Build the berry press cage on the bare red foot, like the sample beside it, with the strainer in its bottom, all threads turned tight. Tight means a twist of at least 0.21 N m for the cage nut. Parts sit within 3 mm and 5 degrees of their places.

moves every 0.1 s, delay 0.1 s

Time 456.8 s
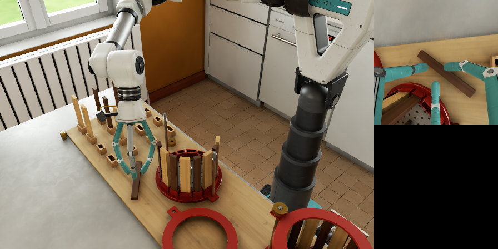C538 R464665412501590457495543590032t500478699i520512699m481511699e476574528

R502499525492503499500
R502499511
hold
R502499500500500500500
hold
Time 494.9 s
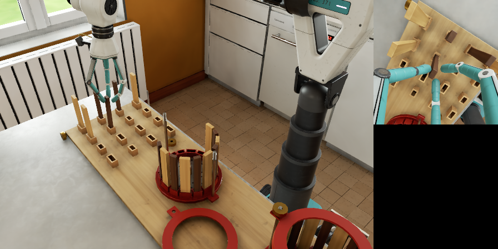C538 R439642468492599494576510564019t500485700i513508700m486508699e484559551

Rt500501499i495497499m504498500
Rt500501499i497498500m504498500
Rt500505498i498499499m501500499
Rt500517495i486491494m513492494
R502499500t500527490i473484486m525485487
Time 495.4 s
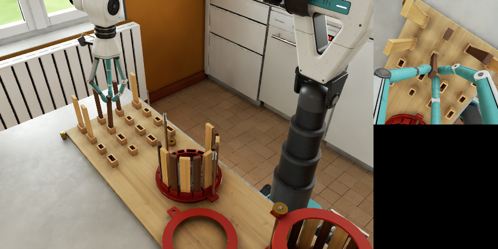C538 R440643468492599494576510564011t500485700i508505700m491505699e484559553

Rt500534485i467479480m532481482
R502499500i470480481m529481483
R502496500i471480482m529482483
R503485501t500532486i470480481
R505471501
R511456499
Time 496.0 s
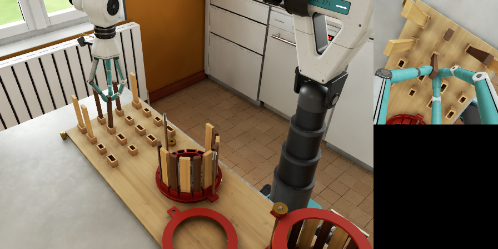C538 R440643468492599494576510564003t500488699i503504698m496504697e484559552

R519452496500499500500m529481483e504485503
R533464486501496499500
R546478476502494499500
R558490469503491498500
R563495466503489498500
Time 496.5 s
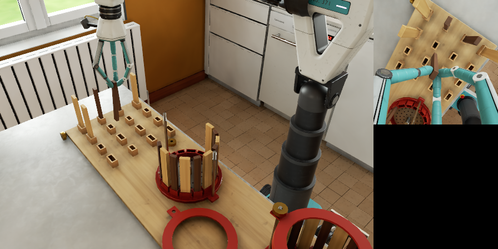C538 R448628465492600494574510567003t500488699i503505698m496505697e485554552

R566498465503488498500e493490475
R566499465503487497500e493488472
R567499465503486497500
R566499465503486497500
R566499465503487497500
